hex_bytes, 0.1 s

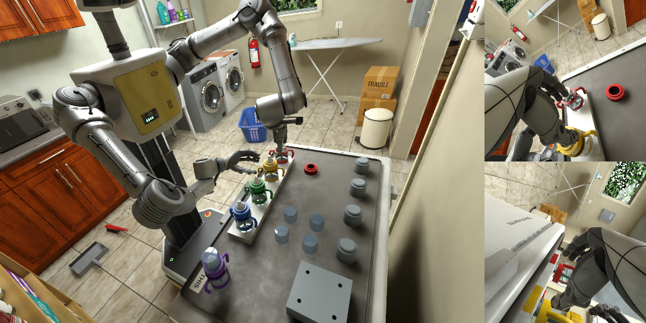R -39 607 766, 94 30 -17, 18 0 98, 78, tips 11 4 134, 25 98 135, 6 98 135, -11 98 131. L 77 478 702, 0 100 0, -23 0 -97, 66, tips 12 -10 134, 24 -92 135, 6 -92 135, -12 -93 131. Base. Camera 658, -10 60 80, 99 16 0

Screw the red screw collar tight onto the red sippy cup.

7F38C28368008008003FA8008008008008008008008008008008008008707E08178048035725BE800800800800800800800800800800800800800800800
